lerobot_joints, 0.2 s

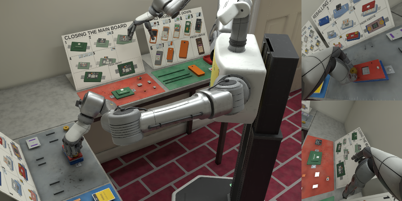R joints 10 135 -31 135 76 -19 56, 482 -474 241, 0 0 -100, 100 0 0, 104, tips 9 -10 133, 25 112 135, 7 113 135, -11 113 131. L joints 81 50 -96 106 56 -90 134, 680 233 49, 0 0 -100, -56 -83 0, 8, tips 16 -33 134, 16 -68 134, 7 -47 75, -11 -44 67. Torso joints 668. Base. Camera 278 1295 1096, 7 -81 -58, -100 -9 1
{"right_j1.pos": 9.6, "right_j2.pos": 135.2, "right_j3.pos": -30.6, "right_j4.pos": 134.5, "right_j5.pos": 76.2, "right_j6.pos": -18.8, "right_j7.pos": 56.4, "right_grip.pos": 100, "right_thumb_x.pos": 8.8, "right_thumb_y.pos": -10.0, "right_thumb_z.pos": 133.1, "right_index_x.pos": 24.9, "right_index_y.pos": 112.3, "right_index_z.pos": 134.9, "right_middle_x.pos": 6.5, "right_middle_y.pos": 112.7, "right_middle_z.pos": 135.3, "right_ring_x.pos": -11.4, "right_ring_y.pos": 113.1, "right_ring_z.pos": 131.3, "left_j1.pos": 80.5, "left_j2.pos": 50.1, "left_j3.pos": -95.8, "left_j4.pos": 105.7, "left_j5.pos": 56.2, "left_j6.pos": -90.0, "left_j7.pos": 134.4, "left_grip.pos": 8, "left_thumb_x.pos": 15.7, "left_thumb_y.pos": -33.1, "left_thumb_z.pos": 133.8, "left_index_x.pos": 16.5, "left_index_y.pos": -68.2, "left_index_z.pos": 134.4, "left_middle_x.pos": 6.8, "left_middle_y.pos": -46.8, "left_middle_z.pos": 75.5, "left_ring_x.pos": -10.6, "left_ring_y.pos": -43.8, "left_ring_z.pos": 67.1, "t1.pos": 667.9, "forward.pos": 0.0, "left.pos": 0.0, "turn_left.pos": 0.0}

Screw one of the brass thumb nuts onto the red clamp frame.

{"right_j1.pos": 9.4, "right_j2.pos": 134.8, "right_j3.pos": -30.6, "right_j4.pos": 134.4, "right_j5.pos": 75.6, "right_j6.pos": -19.0, "right_j7.pos": 56.7, "right_grip.pos": 100, "right_thumb_x.pos": 8.8, "right_thumb_y.pos": -9.9, "right_thumb_z.pos": 133.1, "right_index_x.pos": 24.9, "right_index_y.pos": 112.2, "right_index_z.pos": 134.9, "right_middle_x.pos": 6.5, "right_middle_y.pos": 112.7, "right_middle_z.pos": 135.4, "right_ring_x.pos": -11.4, "right_ring_y.pos": 113.1, "right_ring_z.pos": 131.4, "left_j1.pos": 79.1, "left_j2.pos": 57.5, "left_j3.pos": -98.9, "left_j4.pos": 111.4, "left_j5.pos": 42.7, "left_j6.pos": -72.1, "left_j7.pos": 112.9, "left_grip.pos": 0, "left_thumb_x.pos": 17.7, "left_thumb_y.pos": -53.9, "left_thumb_z.pos": 126.4, "left_index_x.pos": 20.0, "left_index_y.pos": -49.5, "left_index_z.pos": 127.9, "left_middle_x.pos": 6.8, "left_middle_y.pos": -46.9, "left_middle_z.pos": 73.0, "left_ring_x.pos": -10.7, "left_ring_y.pos": -44.5, "left_ring_z.pos": 64.1, "t1.pos": 669.3, "forward.pos": 0.0, "left.pos": 0.0, "turn_left.pos": 0.0}
